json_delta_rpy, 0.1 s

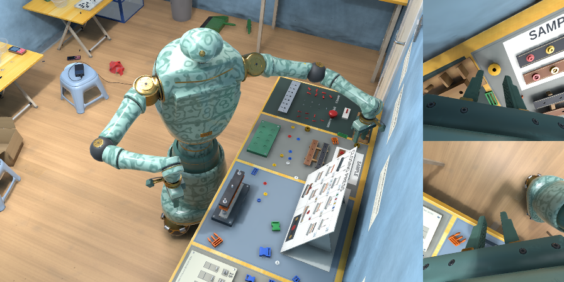R 492 -267 119, 0 0 -100, -100 -1 0, 27. L 432 670 54, 0 1 -100, 10 -99 -1, 37. Base. Camera 1425 -498 1479, -63 26 -73, 38 93 1

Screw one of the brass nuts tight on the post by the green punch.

{"left": {"position": {"x": 0.8, "y": -0.1, "z": -7.4}}}
